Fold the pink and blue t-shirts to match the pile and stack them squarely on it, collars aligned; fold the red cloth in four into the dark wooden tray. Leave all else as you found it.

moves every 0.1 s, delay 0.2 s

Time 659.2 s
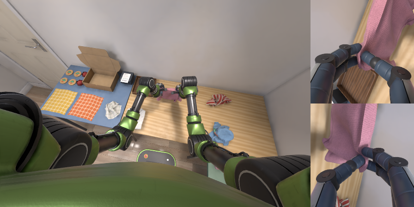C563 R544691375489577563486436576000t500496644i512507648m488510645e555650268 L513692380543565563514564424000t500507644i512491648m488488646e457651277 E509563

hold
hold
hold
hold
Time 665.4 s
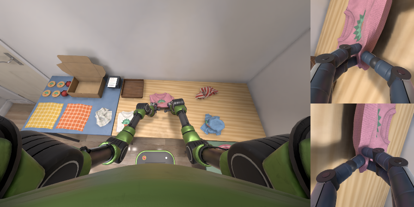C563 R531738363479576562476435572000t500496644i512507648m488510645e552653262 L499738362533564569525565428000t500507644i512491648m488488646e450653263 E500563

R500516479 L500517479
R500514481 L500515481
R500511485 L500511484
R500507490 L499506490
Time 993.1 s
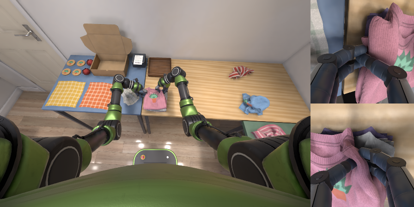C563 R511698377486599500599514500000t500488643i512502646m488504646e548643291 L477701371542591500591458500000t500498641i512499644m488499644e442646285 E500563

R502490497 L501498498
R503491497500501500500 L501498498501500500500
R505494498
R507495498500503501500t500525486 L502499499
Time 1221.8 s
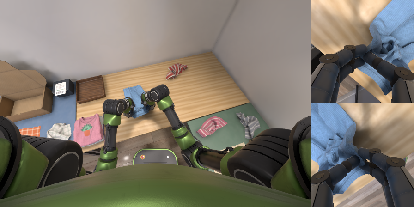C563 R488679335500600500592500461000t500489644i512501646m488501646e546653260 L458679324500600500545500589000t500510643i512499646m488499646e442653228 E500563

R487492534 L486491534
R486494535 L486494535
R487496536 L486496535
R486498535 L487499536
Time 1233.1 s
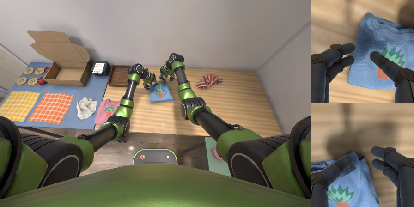C563 R524691402517598514598483498030t500476646i512523647m488523647e545630308 L491689383507599510598491517024t500521646i512480646m488480647e453643289 E500563

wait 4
R498500499
R495501499
R492504499
R491507499
R493509499
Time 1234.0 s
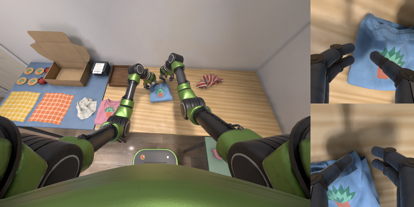C563 R523691402517598514599483498030t500476646i512523647m488523647e544630308 L491689383507599511598491517024t500521646i512480646m488480647e453643289 E500563

R495510499
R498512499
R499513498
R500512498
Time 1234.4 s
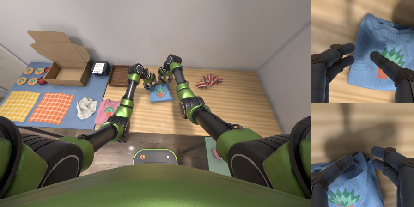C563 R520694402517598514598483498030t500476646i512523647m488523647e543629309 L491689383507599511598491517024t500521646i512480646m488480647e453643289 E500563

R501510497
R505507497
R509504497
R513501497
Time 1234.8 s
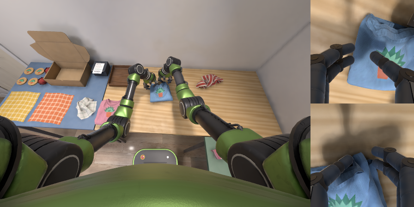C563 R520698402517598514598483498030t500476646i512523647m488523647e543629309 L491689383507599511598491517024t500521646i512480646m488480647e453643289 E500563

R514500497
R514499498
R513499498
R513499499
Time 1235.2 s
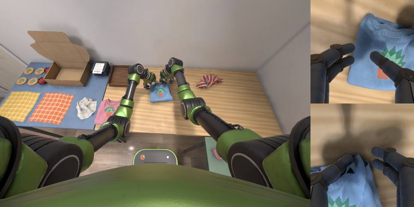C563 R524699401517598514599483498030t500476646i512523647m488523647e545630308 L491689383507599511598491517024t500521646i512480646m488480647e453643289 E500563

R513499498
R512499499
R509499499
R506499499
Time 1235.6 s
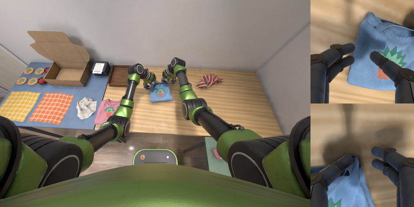C563 R528699401517598514599483498030t500476646i512523647m488523647e546631308 L491689383507599511598491517024t500521646i512480646m488480647e453643289 E500563

hold
hold
hold
hold
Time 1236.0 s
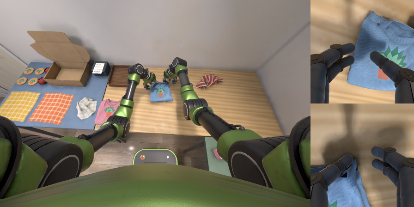C563 R530699401517598514599483498030t500476646i512523647m488523647e547631308 L491689383507599511598491517024t500521646i512480646m488480647e453643289 E500563

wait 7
R500499502501500500500 L499500500500501499500t500507500i500493500m500493500
R500500505 L498500502499502498500t500508500i500492500m500492500
R501500510502500500500 L496499505499504498500
R501499514502500500500 L495499507498506497500
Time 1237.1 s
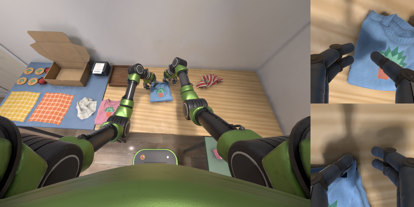C563 R530699402517598514599483498030t500476646i512523647m488523647e547631308 L491689383507599511598491517029t500524646i512477646m488478647e453643289 E500563

R501496517503500501500 L494499507498506497500
R501494518503500502500 L495499507498506496500
R501491515503499504500 L495499507498505497500
R501489511503499505500 L495499507498505497500
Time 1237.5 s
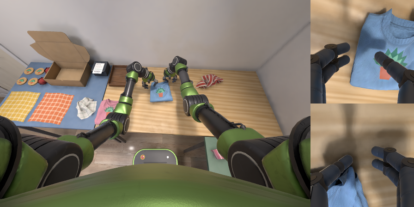C563 R531699406517597516599483498030t500476646i512523647m488523647e547627311 L489689385511599508599488511039t500529646i512472646m488472647e452641292 E500563

R501486506502499506500 L496499507497504497500
R501484501502499507500 L497499506497503498500
R502481498501498508500 L497499507497502498500
R502480497500498509500 L497499506497502498500
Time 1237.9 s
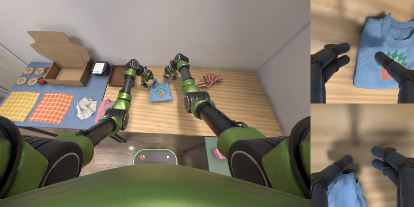C563 R531696410511598519599489498030t500476646i512523647m488523647e549625314 L488690387515599505599485506040t500529646i512472646m488472647e451639297 E500563

R502481496500498508500 L497499505498502498500
R501484496500499506500 L498499503498502498500
R501490496
hold
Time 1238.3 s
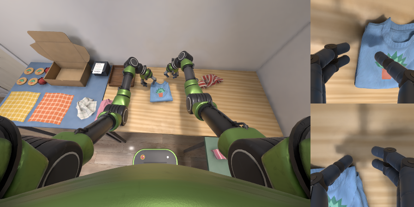C563 R531690410502598520600498500030t500476646i512523647m488523647e551626313 L487690389517599501598483505040t500529646i512472646m488472647e451636301 E500563

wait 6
L499499498
hold
hold
hold
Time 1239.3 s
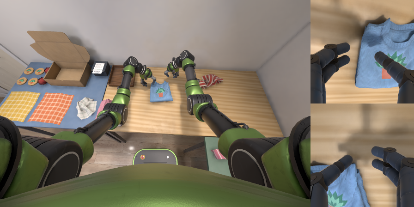C563 R531689409500598519600500500030t500476646i512523647m488523647e552627312 L487689390518598500598482504040t500529646i512472646m488472647e450635303 E500563

R499499495499499501500t500496500i500504500m500504500 L500499499
R498499491498499503500t500495500i500505500m500505500
R497499485496498504500 L501500500500499501500
R496499481495498505500 L502501500
R495499479494497506500
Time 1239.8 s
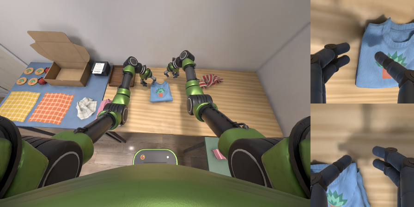C563 R531688408499598519600501501035t500473646i512526647m488525647e552627311 L487689390518598500598482504040t500529646i512472646m488472647e450635302 E500563

R495501479493497506500 L502502499500499500500
R495502479493497506500 L501502499
R495502480493498506500 L501504499
R495505480493498506500 L501506499
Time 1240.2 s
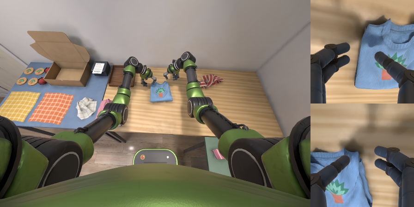C563 R529689402493599512600507504040t500471646i512528647m488528647e553630309 L487690390517599500598483505040t500529646i512472646m488472647e451634303 E500563

R495508480493498506500 L501508498
R495512482494498505500 L501510498
R496515486495498504500 L500512498
R497517490 L500514498
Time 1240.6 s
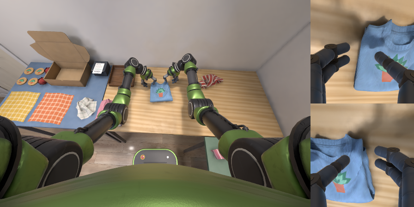C563 R528690396486599505599514505040t500471646i512528647m488528647e554631308 L488692390517599500598483505040t500529646i512472646m488472647e451634303 E500563

R498519493 L500516498
R498517496 L500515499
R498514497 L501512499
R499509498 L500507499
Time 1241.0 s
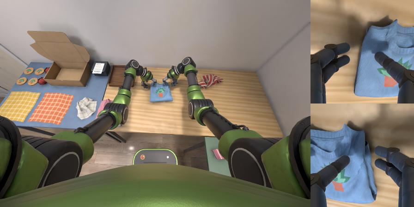C563 R527696393483598500598517506040t500471646i512528647m488528647e554631308 L488696390517599500598483505040t500529646i512472646m488472647e451634303 E500563

hold
hold
L500499499
R500499499
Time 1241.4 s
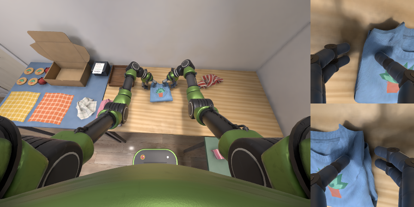C563 R526700392483598500598517506040t500471646i512528647m488528647e554631308 L488700390517599500598483505040t500529646i512472646m488472647e451634303 E500563

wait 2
R499500499 L500501499
R499502499 L500503499
R499503499 L501504499
R499504499 L501505499
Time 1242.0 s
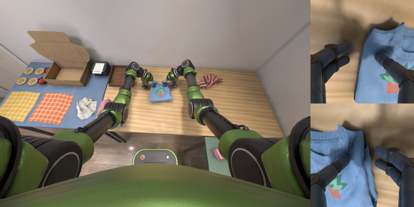C563 R526700392483598500598517506040t500471646i512528647m488528647e554631308 L488700390517599500598483505040t500529646i512472646m488472647e451634303 E500563

R499504499 L501505499
R499504498 L501505499
R499503499 L501505498
R499504499 Lt500500499
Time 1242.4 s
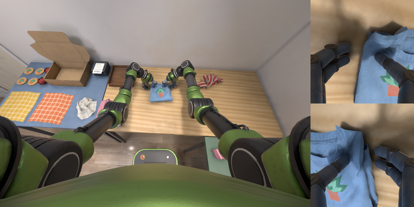C563 R526702392483598500598517506040t500471646i512528647m488528647e554630309 L488702390517599500598483505039t500529646i512472646m488473646e451633304 E500563

L500504498
R499503499
Lt500501500m500499501
Ri500501500m500501500 Li500499501
hold
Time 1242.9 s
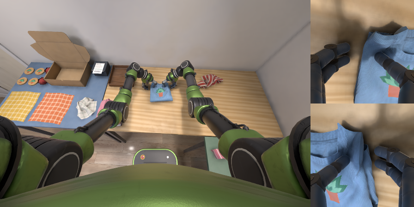C563 R526702393483599500598517506039t500471646i512528647m488528646e554630310 L488702391517599501598483505039t500529645i512472646m488473646e451633305 E500563

hold
R499502498500500502500t500505500i500496500m500496500 L501504498499499498500t500496501i500504501m500504501
R499502498500500504500 L502504498499499497500m500504500
R498502498500500505500t500505500 L503504498500500495500t500496500i500505500m500505500
R497502499499500506500t500505500i500496501m500496501 L503504498500500494500t500494500i500505500m500505500
R497502498500500506500t500505500i500496501 L503504498500500493500i500505500m500505500
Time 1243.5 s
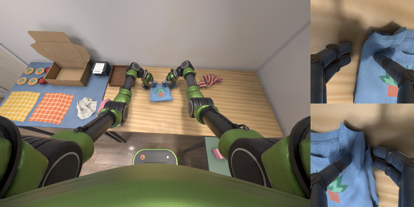C563 R526702393481598500598519506033t500475646i512525646m488525646e554630310 L489702391518598500598482506034t500526646i512475646m488475647e451633305 E500563

R496502498500500507500t500505500i500496501m500497501 L503504498500500493500t500495500
R496503498500500507500t500505500i500495500m500496500 L504504498499500493500t500494500i500504501m500504501
R496504498499500507500t500506500i500495500m500496500 L503503498499500493500t500494500i500503501m500504501
R497504498500500507500t500506500i500495500m500496501 L503503498499500493500t500494500i500503501
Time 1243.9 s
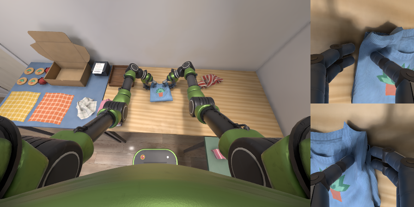C563 R525702393475597500597525506024t500480646i512520647m488521646e555629310 L490702391524597501597476506023t500521646i512481646m488481646e450633305 E500563

R497503498500500507500t500506500i500495500m500497501 L503504498500500493500t500494500i500503501m500504501
R497503497500500507500t500506500i500496501m500497501 L503504498500500493500t500494500i500503501m500504501
R496503497500500507500t500506500i500496501m500497501 L503504498500500493500t500494500i500503501m500504501
R496504498500500507500t500507499i500495500m500497501 L503505498500500493500t500493499i500504500m500505500
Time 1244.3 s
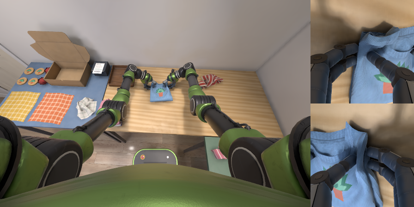C563 R523702393468595500595532506012t500485646i512514646m488515646e556628311 L491702391531595501595469506012t500515646i512486646m488486646e449632306 E500563

R496504498500500506500t500507499i500495500m500496501 L503505498500500493500t500493499i500504500m500505500
R497503498499500505500t500503499i500494500m500496501 L503505498500500494500t500498499i500504501m500505500
Rm500496501 L502504498i500504501m500505500
R498503497500500502500i500494499m500495500 Li500504500m500506500
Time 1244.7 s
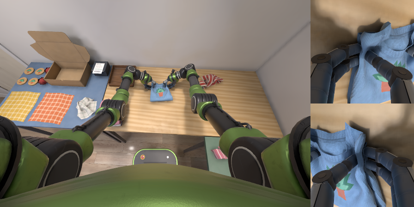C563 R522702393461592500592539506005t500488647i512511647m488511646e557626313 L492702391538592501592462506003t500511646i512490646m488491647e448632307 E500563

Ri500493499m500494500 Li500505500m500506500
R499503497i500493499 L501504498499500500500i500505500m500506499
R499503497i500498499m500499499 Lt500497499m500505499
Rt500516493i500490495m500492496 Lt500497499i500505500m500502499
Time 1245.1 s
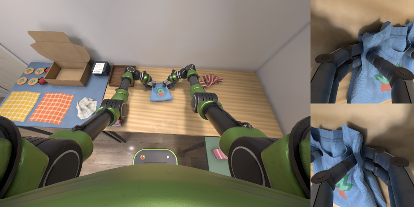C563 R522702393459591500591541506005t500486647i512507648m488507647e558625314 L492703391541591501591459506002t500514647i512494647m488495647e448631307 E500563

Rt500527486i500482490m500483491 Lt500486494i500507496m500509495
R499503498t500535479i500475486m500476487 Lt500475488i500515492m500518491
Lt500467480i500522486m500525485
Rt500533480i500476487m500477488 Lt500468481m500524486
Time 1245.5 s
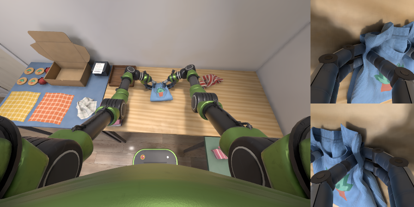C563 R522703393459591500591541506003t500487646i512506647m488507646e558625314 L492703391541591501591459506000t500514646i512497647m488497647e448631308 E500563

hold
Li500521488
hold
R500501497 L500502497500500501500
R500499497501500498500 L500499497501500502500
R500495496502500497500 L500495496502500503500
R499489495503501495500 L500489495504500504500t500471483
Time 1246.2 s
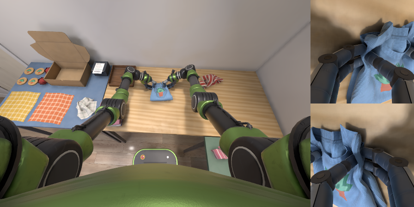C563 R522703393459591500591541506002t500487646i512506647m488506646e557625314 L492703391541591501591459506000t500512645i512497646m488497647e448631308 E500563

R499484494505501494500 L500484495505499505500
R499480494506501494500 L500481494506499506500
R500480494506500494500 L500480494506500506500
R500483495505500495500 L500483495505500505500
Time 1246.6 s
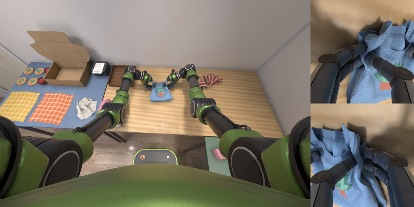C563 R522700391463593503593537507002t500487646i512506646m488506646e556631307 L492700390537593504593463504000t500511645i512498646m488497646e449635302 E500563

R500488496503500496500 L500488497503500504500
R500493498
L500496499501500501500
hold
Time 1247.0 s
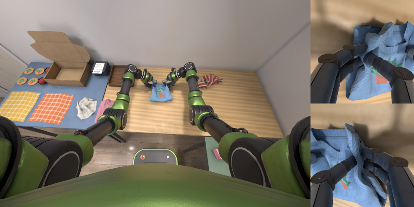C563 R522695391469595509595531509002t500487646i512506646m488506646e555636301 L492695389531594509595468503000t500511645i512498646m488497646e449639297 E500563

hold
hold
hold
R500501499 L500501500499500501500
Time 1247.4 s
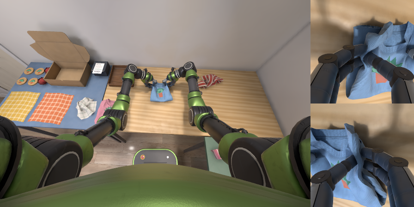C563 R522694390470595509595530509002t500487646i512506646m488506646e555637301 L492694389531595510595469503000t500511645i512498646m488497646e449639296 E500563

R499504500 L500503501498500502500
R499507502499500500500 L500506502496500504500
R499509502498500501500 L500508503495500505500
R499511503 L500509503495500506500
R500511503498500501500 L501509503495500506500
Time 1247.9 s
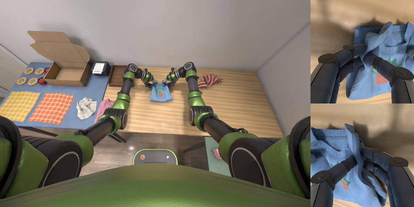C563 R522695391469595509595530509002t500487646i512506646m488506646e555636301 L492695389529595508596471503000t500511645i512498646m488497646e450638298 E500563

R500510503498500500500 L500508502495500505500
R500507501 L500506501496499504500
R500504500
hold
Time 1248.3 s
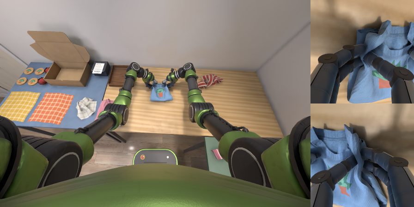C563 R522699392469595506595531508002t500487646i512506646m488506646e555633305 L492698390523597502597477505000t500511645i512497646m488497646e451634303 E500563

L500499499
hold
hold
hold
